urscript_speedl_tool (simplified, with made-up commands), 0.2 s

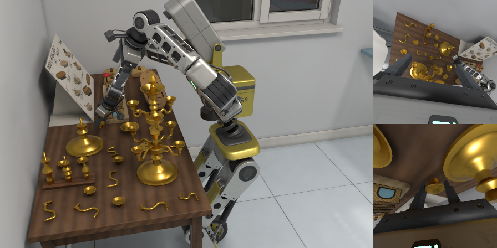R -414 893 1581, -45 86 22, -44 0 -90, 44. L -225 462 1158, -52 82 24, -16 -36 92, 110. Base. Camera 1743, 0 50 87, 100 1 0

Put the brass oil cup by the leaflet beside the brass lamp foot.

right: speedl(in_tool([0.099, -0.017, 0.022, 0.00, 0.00, 0.00]), a=5)
right: rq_move(176)
left: speedl(in_tool([0.000, 0.000, 0.000, 0.00, 0.00, 0.00]), a=5)
left: rq_move(0)
set_base([0.000, 0.000, 0.00])
